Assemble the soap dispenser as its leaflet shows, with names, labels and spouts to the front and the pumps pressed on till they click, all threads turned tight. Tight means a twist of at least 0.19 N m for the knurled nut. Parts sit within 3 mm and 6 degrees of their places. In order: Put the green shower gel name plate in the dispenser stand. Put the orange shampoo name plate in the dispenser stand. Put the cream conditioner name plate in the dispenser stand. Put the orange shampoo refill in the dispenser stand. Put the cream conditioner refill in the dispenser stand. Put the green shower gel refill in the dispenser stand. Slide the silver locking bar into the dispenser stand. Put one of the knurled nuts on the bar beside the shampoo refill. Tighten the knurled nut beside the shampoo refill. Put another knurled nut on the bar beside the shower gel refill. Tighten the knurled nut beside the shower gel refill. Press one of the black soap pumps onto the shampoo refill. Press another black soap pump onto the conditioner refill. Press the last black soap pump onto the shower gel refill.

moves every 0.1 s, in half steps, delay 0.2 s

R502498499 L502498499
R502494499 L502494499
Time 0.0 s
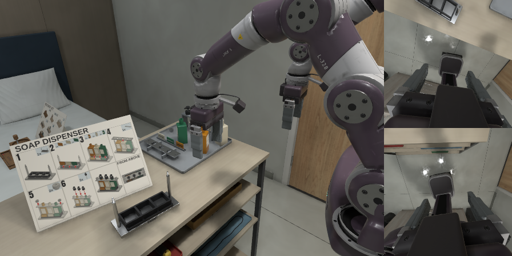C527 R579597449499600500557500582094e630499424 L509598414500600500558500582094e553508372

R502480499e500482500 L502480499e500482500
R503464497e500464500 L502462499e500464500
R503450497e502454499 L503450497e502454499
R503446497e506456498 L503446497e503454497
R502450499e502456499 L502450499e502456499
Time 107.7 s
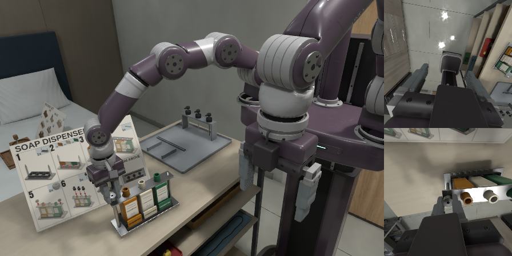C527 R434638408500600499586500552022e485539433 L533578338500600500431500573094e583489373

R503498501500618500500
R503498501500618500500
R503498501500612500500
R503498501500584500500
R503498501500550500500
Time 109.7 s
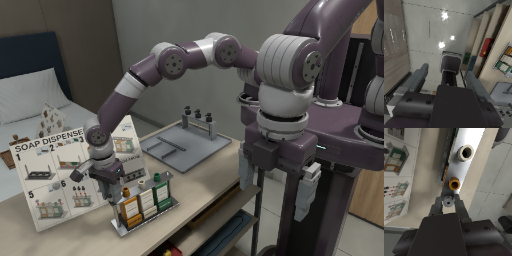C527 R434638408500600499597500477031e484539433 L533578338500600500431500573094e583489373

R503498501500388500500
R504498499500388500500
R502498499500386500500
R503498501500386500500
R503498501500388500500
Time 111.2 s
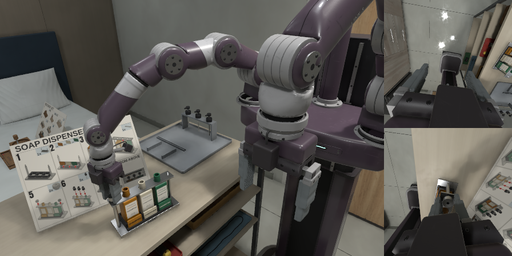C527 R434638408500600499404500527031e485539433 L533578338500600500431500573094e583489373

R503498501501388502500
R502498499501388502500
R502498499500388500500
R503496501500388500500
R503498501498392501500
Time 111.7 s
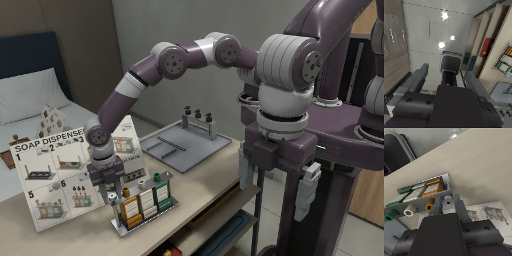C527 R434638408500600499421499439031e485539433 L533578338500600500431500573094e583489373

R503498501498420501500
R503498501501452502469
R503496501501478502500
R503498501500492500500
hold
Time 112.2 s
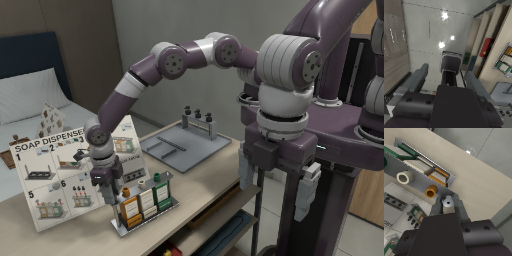C527 R434638408499600499491499400023e485539433 L533578338500600500431500573094e583489373

R503498501500508500500
R503498501500548500500
R503498501500588500500
R503498501500608500500
R503498501500612500500
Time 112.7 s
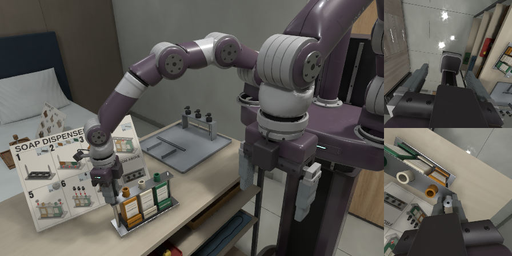C527 R434638408500600499470499405022e485539433 L533578338500600500431500573094e583489373

R503498501500612500500
R502498499500612500500
R502498499500612500500
R502498499500612500500
R502498499500612500500
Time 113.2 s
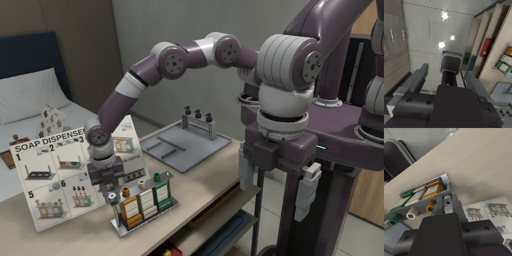C527 R434638408500600499403499476022e485539433 L533578338500600500431500573094e583489373

R502498499500612500500
R502498499500612500500
R502498499500614500500
R502498499500614500500
R502498499500612500500
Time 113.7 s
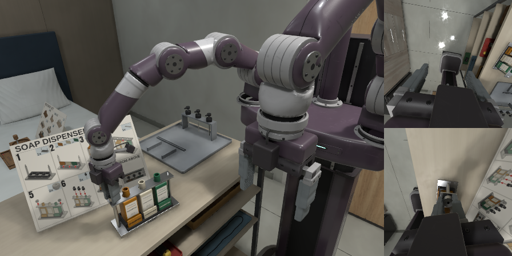C527 R434638408500600500430500571022e485539433 L533578338500600500431500573094e583489373

R502498499500612500500
R502498499500612500500
R503498501500612500500
R501498502500612500500
R501498502500612500500
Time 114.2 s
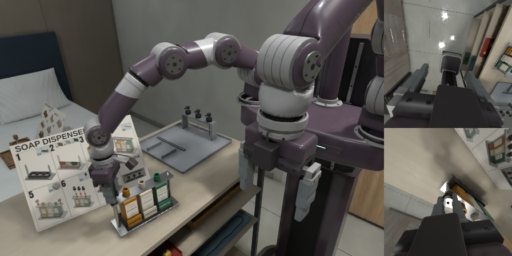C527 R434638408500600500525500597022e485539433 L533578338500600500431500573094e583489373

R503498501500612500500
R503498501500612500500
R503498501500612500500
R503498501500612500500
R503498501500614500500
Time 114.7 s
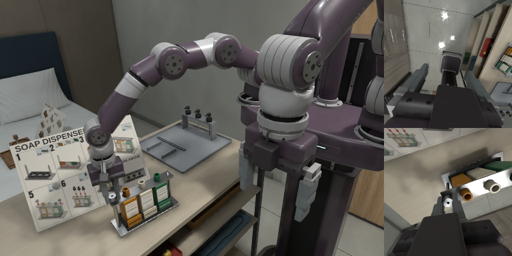C527 R434638408500600499596500528022e484539433 L533578338500600500431500573094e583489373

R503498501500614500500
R503498501500608500500
R503498501500580500500
R503498501500548500500
R503498501500522500500
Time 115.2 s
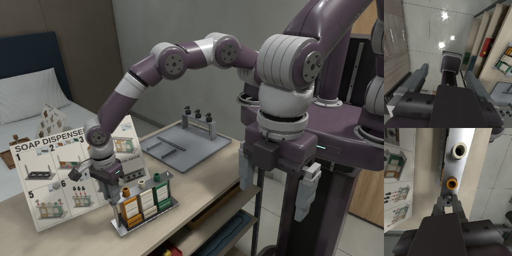C527 R434638408500600499580500440022e484539433 L533578338500600500431500573094e583489373

hold
hold
R503498501500500500510
R503498501500500500509
hold
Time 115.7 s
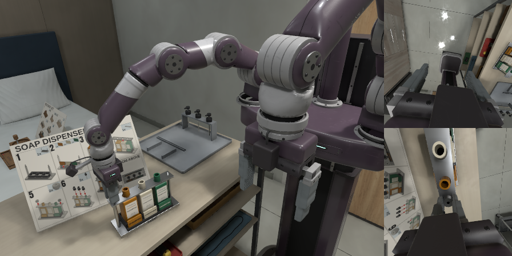C527 R434638408500600499565500424022e484539433 L533578338500600500431500573094e583489373

hold
R503496501500492500500
R503496501500454500500
R502498499500414500500
R502498499500392500500
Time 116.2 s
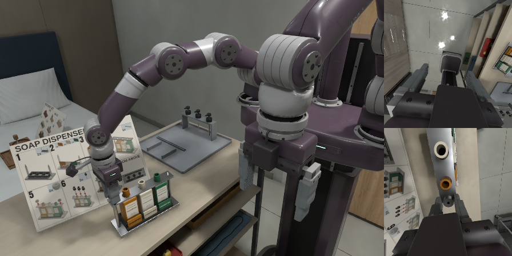C527 R434638408500600499575500433031e484539433 L533578338500600500431500573094e583489373

R504498500500388500500
R504498500498388501500
R503498501498388501500
R503496501500388500500
R503496501500388500500
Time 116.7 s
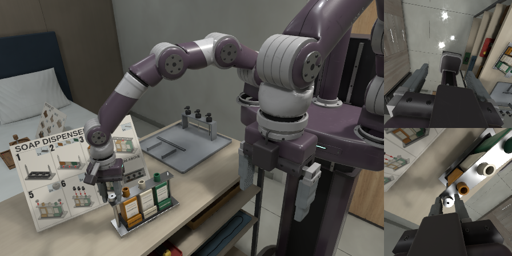C527 R434638408500600499596500528031e484539433 L533578338500600500431500573094e583489373

R502498499500388500500
R503498501500388500500
R503498501500386500500
R503498501500386500500
R503498501500388500500
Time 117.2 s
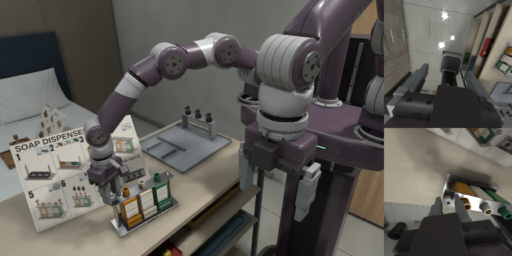C527 R434638408500600499525501597031e484539433 L533578338500600500431500573094e583489373

R503498501500388500500
R503498501500388500500
R502496499500388500500
R504496499500388500500
R504498500498388501500
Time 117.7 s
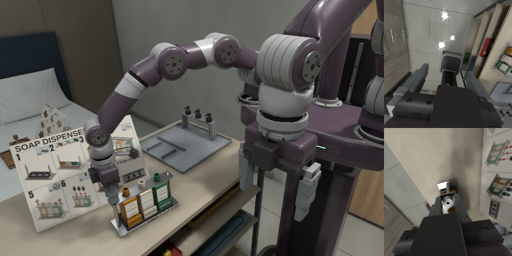C527 R434638408500600499429500571031e484540433 L533578338500600500431500573094e583489373

R503498501498388501500
R503498501501388502500
R503496501501388502500
R503498501500388500500
R502498499500388500500
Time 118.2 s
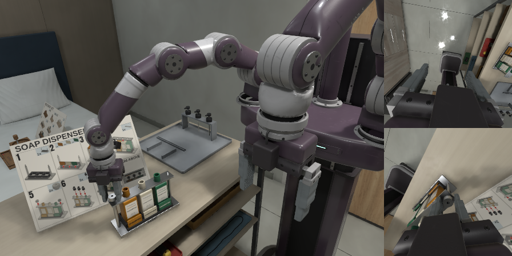C527 R434638408500600499403500476031e485539433 L533578338500600500431500573094e583489373

R502498499501388502500
R503498501499388503500
R503496501498394501500
R503496501500420500500
R502498499500450500469
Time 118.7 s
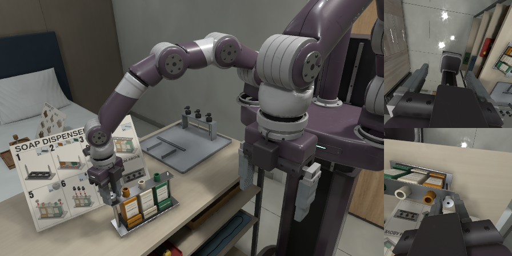C527 R434638408500600499469499405031e485539433 L533578338500600500431500573094e583489373

R502498499500478500500
R503498501500494500500
hold
R503496501500508500500
R503496501500546500500
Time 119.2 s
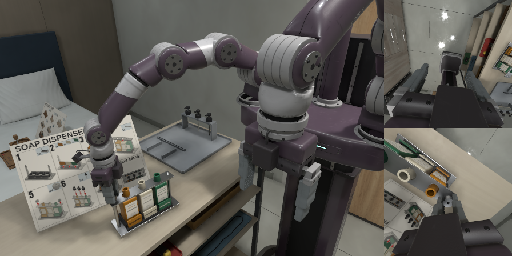C527 R434638408500600499492499400022e484539433 L533578338500600500431500573094e583489373

R503496501500588500500
R503496501500608500500
R503498501500612500500
R503498501500612500500
R503498501500612500500
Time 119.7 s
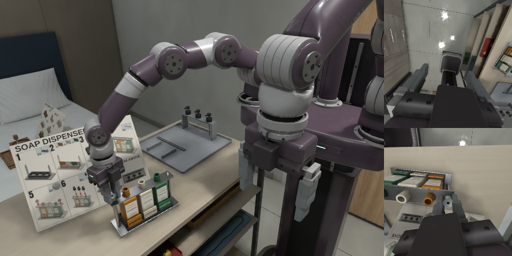C527 R434638408500600499427499432022e484539433 L533578338500600500431500573094e583489373

R503498501500612500500
R503496501500612500500
R503496501500612500500
R503498501500612500500
R503498501500612500500
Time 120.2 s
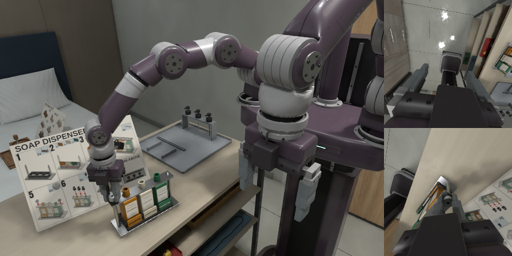C527 R434638408499600499404500527022e485539433 L533578338500600500431500573094e583489373

R503498501500614500500
R503498501499614498500
R503496501499612498500
R503496501500612500500
R503498501500612500500
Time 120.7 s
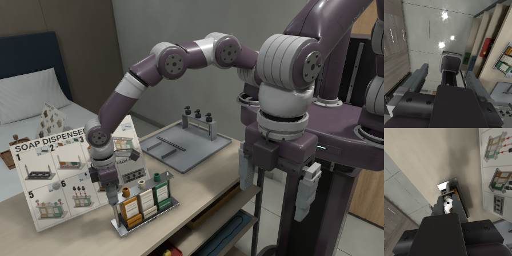C527 R434638408500600499474501597022e484539433 L533578338500600500431500573094e583489373

R503496501500612500500
R503496501500612500500
R503496501500612500500
R503496501500612500500
R503496501500612500500
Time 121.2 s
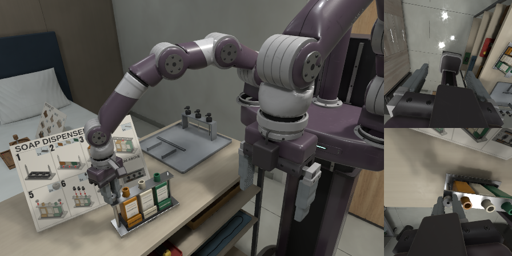C527 R434638408500600499570501572022e484539433 L533578338500600500431500573094e583489373

R503498501500612500500
R503496501500612500500
R503496501500612500500
R503496501500612500500
R503496501500608500500
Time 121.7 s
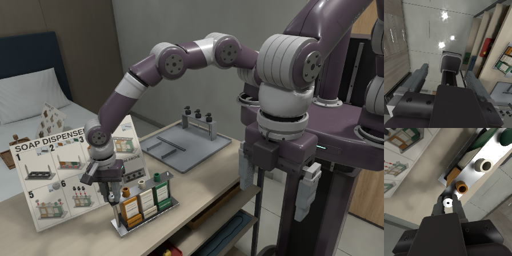C527 R434638408500600499599500487022e484539433 L533578338500600500431500573094e583489373

R503496501500580500500
R503496501500550500500
R503496501500524500500
hold
hold
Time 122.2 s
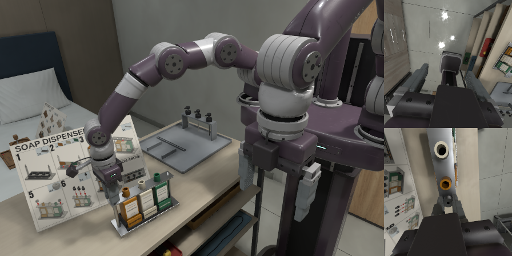C527 R434638408500600499565500424022e484539433 L533578338500600500431500573094e583489373

R503496501500500500510
R503496501500500500509
hold
hold
R502500499500492500500
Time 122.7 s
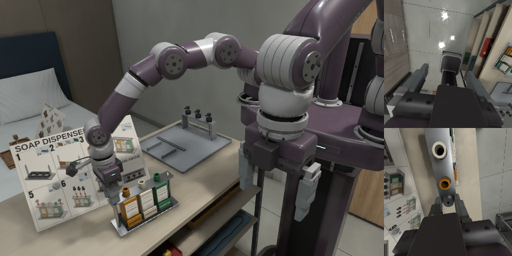C527 R434638408500600499565500424031e484539433 L533578338500600500431500573094e583489373

R502498499500454500500
R504498500500412500500
R504498500500392500500
R503498501500388500500
R503498501498386501500
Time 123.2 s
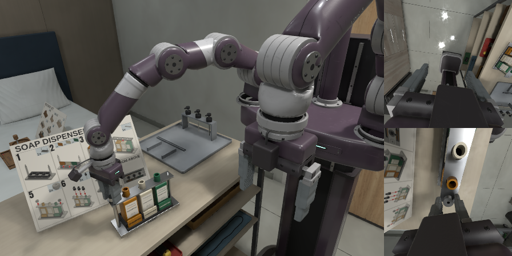C527 R434638408500600500590500457031e484539433 L533578338500600500431500573094e583489373

R503498501500388500500
R503498501500388500500
R502496499500388500500
R503498501500388500500
R503498501500388500500
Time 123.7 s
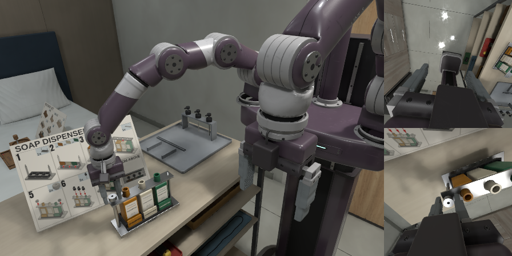C527 R434638408500600499577501564031e484540433 L533578338500600500431500573094e583489373

R503498501500388500500
R503496501500388500500
R503496501500388500500
R504498500500388500500
R504498499500388500500
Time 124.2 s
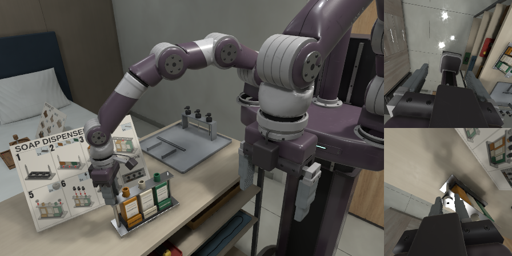C527 R434638408500600499494501600031e484539433 L533578338500600500431500573094e583489373

R502498499500388500500
R503498501500386500500
R503498501500386500500
R503496501500388500500
R503496501501388502500
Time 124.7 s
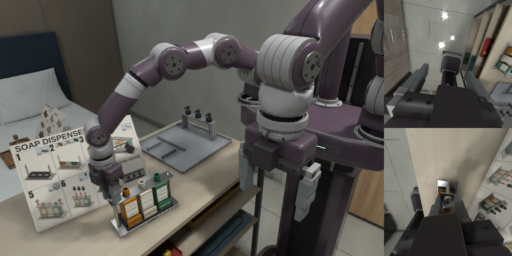C527 R434638408500600499407500536031e484540433 L533578338500600500431500573094e583489373

R503498501499388503500
R503498501500388500500
R502496499500388500500
R502498499500388500500
R503498501500388500500
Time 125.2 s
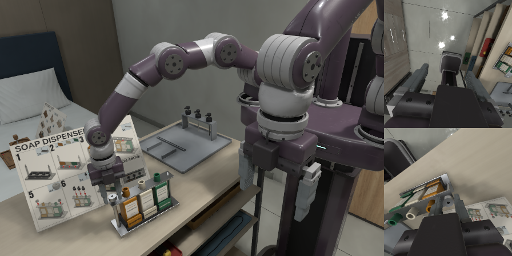C527 R434638408500600499421500439031e484539433 L533578338500600500431500573094e583489373

R503498501498392501500
R504498500498420501500
R504498500501452502469
R503496501501478502500
hold
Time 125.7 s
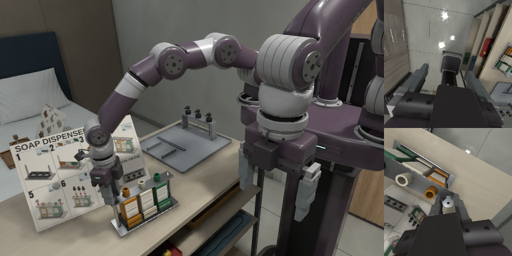C527 R434638408500600499489499401031e484539433 L533578338500600500431500573094e583489373

hold
R502496499500508500500
R502496499500546500500
R502496499500588500500
R501496502500608500500
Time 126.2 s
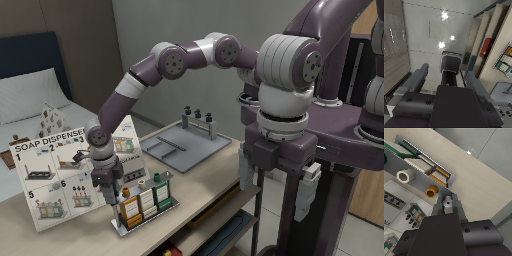C527 R434638408500600499479499402022e485539433 L533578338500600500431500573094e583489373

R501496502500612500500
R501496502500612500500
R503496501500612500500
R503496501500612500500
R503496501500612500500
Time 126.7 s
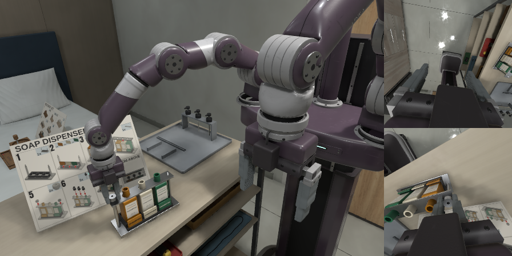C527 R434638408499600499406499467022e485539433 L533578338500600500431500573094e583489373

R503496501500612500500
R503496501500612500500
R503496501500612500500
R503496501500612500500
R503496501500612500500
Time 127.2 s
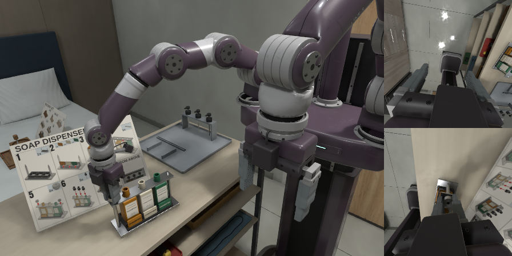C527 R434638408500600500417500555022e485539433 L533578338500600500431500573094e583489373

R503496501500612500500
R503496501500612500500
R503496501500612500500
R503496501500614500500
R503496501500614500500
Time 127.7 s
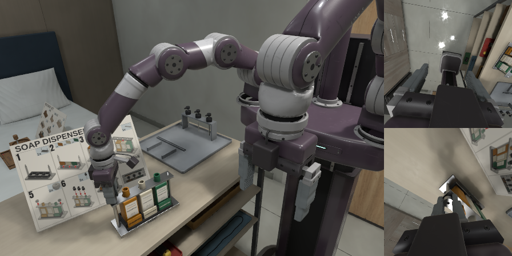C527 R434639408500600500515500599022e484540433 L533578338500600500431500573094e583489373

R503496501500612500500
R503496501500612500500
R503496501500612500500
R502496499500612500500
R502496499500612500500
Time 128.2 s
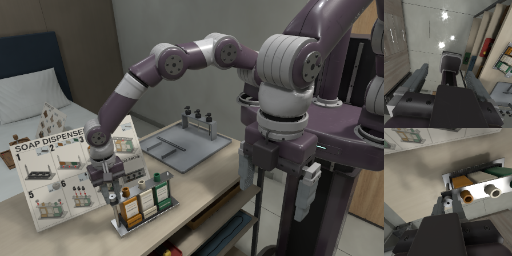C527 R434639408500600499593500537022e484540433 L533578338500600500431500573094e583489373

R502496499500612500500
R502496499500612500500
R502496499500608500500
R502496499500580500500
R502496499500548500500
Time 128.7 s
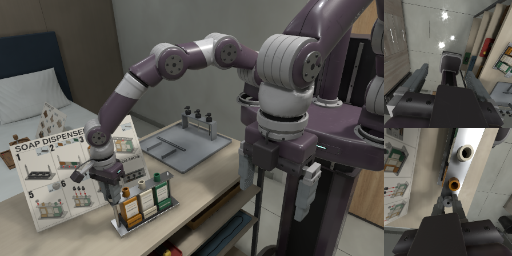C527 R434639408500600499580500441022e484540433 L533578338500600500431500573094e583489373

R502496499500522500500
R502496499500508500500
hold
hold
R502496499500498500510
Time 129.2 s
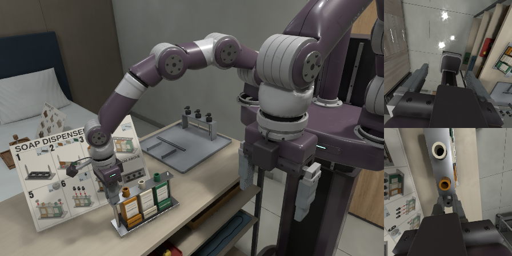C527 R434639408500600499564499424022e484540433 L533578338500600500431500573094e583489373

R502496499500498500509
R503498501500492500500
R503500503500454500500
R505498502500412500500
R504498500500392500500
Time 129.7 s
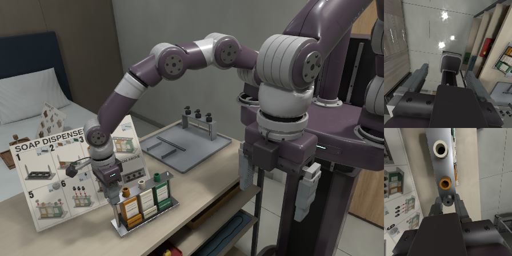C527 R434638408500600499569499428031e484540433 L533578338500600500431500573094e583489373

R502498499500388500500
R502498499500388500500
R503498501500388500500
R503498501498388501500
R503496501498388501500
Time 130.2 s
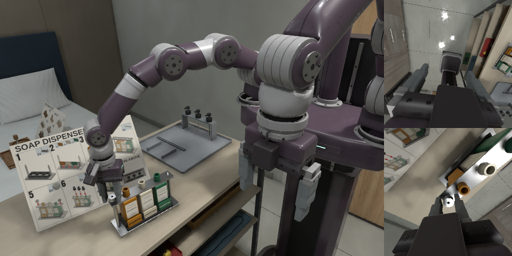C527 R434639408500600500596500528031e484540433 L533578338500600500431500573094e583489373

R503496501500388500500
R503498501500386500500
R503498501500386500500
R503498501500388500500
R503498501500388500500
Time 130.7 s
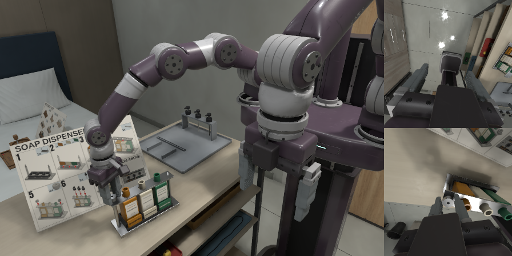C527 R434639408500600499524501597031e484540433 L533578338500600500431500573094e583489373

R504498499500388500500
R504496500501388502500
R503496501501388502500
R503498501500388500500
R502498499500388500500
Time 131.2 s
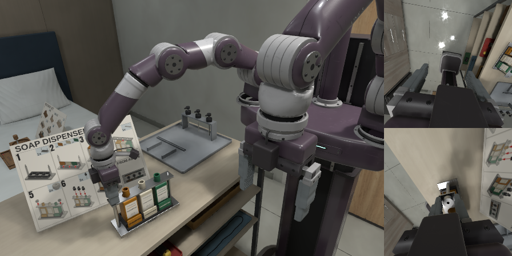C527 R434638408500600499437500578031e484540433 L533578338500600500431500573094e583489373

R502498499500388500500
R502496499500388500500
R503496501500388500500
R503498501500388500500
R503498501499388503500
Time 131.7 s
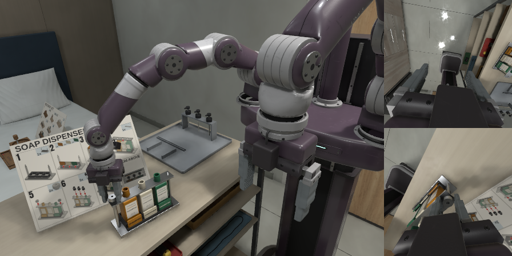C527 R434638408500600499403500476031e484540433 L533578338500600500431500573094e583489373

R503498501499388503500
R503498501500388500500
R502496499500392500500
R502498499500420500500
R504498500500452500469
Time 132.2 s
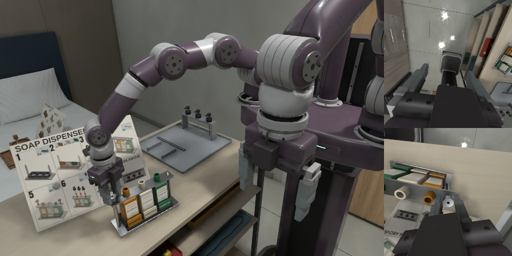C527 R434638408500600499470499405031e484540433 L533578338500600500431500573094e583489373

R503498501500478500500
hold
hold
R503496501498508501500
R503498501498548501500
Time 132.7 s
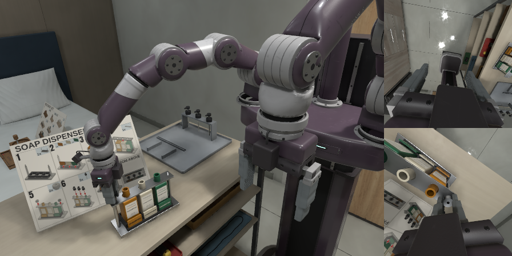C527 R434639408500600499492499400022e484540433 L533578338500600500431500573094e583489373

R503498501500594500500
R503498501500616500500
R503498501500620500500
R503498501500620500500
R502498499500620500500
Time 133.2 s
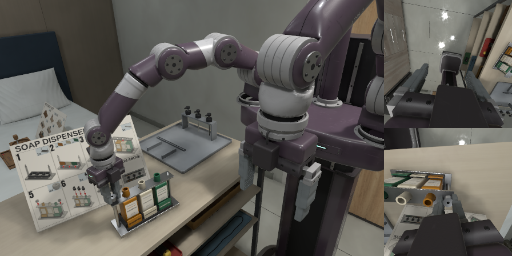C527 R434639408500600499424499435022e484540433 L533578338500600500431500573094e583489373

R502498499500620500500
R502498499500620500500
R502498499500620500500
R502498499500620500500
R502496499500620500500
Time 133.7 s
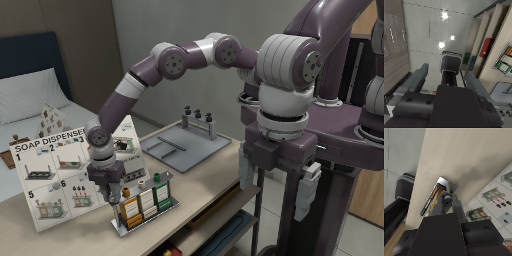C527 R434639408499600499408500539022e484540433 L533578338500600500431500573094e583489373

R503496501500620500500
R503496501500620500500
R503496501499620498500
R502498499499620498500
R503498501500622500500
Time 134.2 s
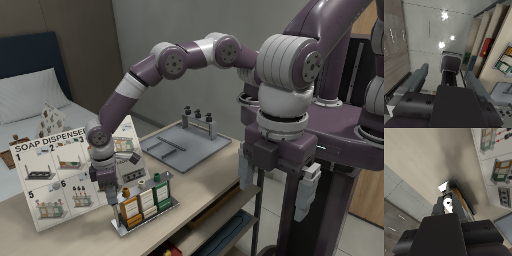C527 R434639408500600499493501600022e484539433 L533578338500600500431500573094e583489373

R503496501500620500500
R503496501500614500500
R503496501500586500500
R503496501500552500500
R503496501500524500500
